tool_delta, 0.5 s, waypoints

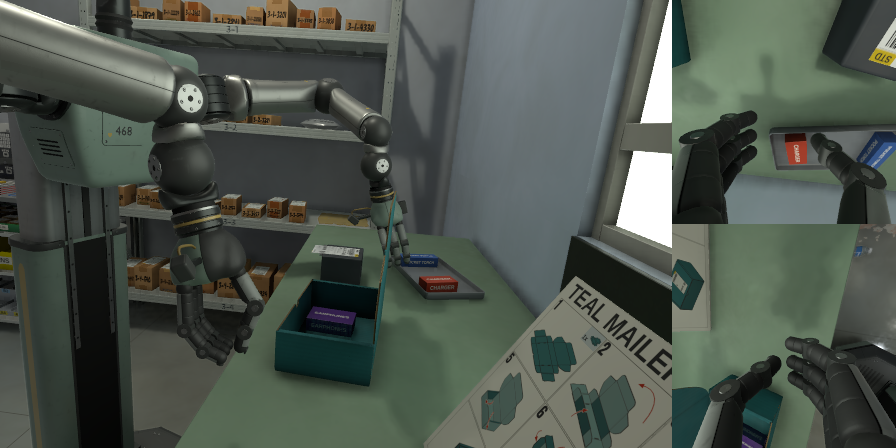R -115 279 482, 31 94 -15, -95 29 -12, 5, tips 0 -12 145, 23 11 146, 0 10 146, -23 10 147. L 172 307 1017, 29 96 3, -6 -1 100, 62, tips 0 40 145, 23 -39 147, 0 -39 147, -23 -39 147. Base. Camera 1218, 2 23 97, 100 -7 0

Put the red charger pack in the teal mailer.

R500500500500500500501t500500500i500500500m500500500r500500500 L361541552496508477501t500501500i500499500m500500500r500500500 B500500500
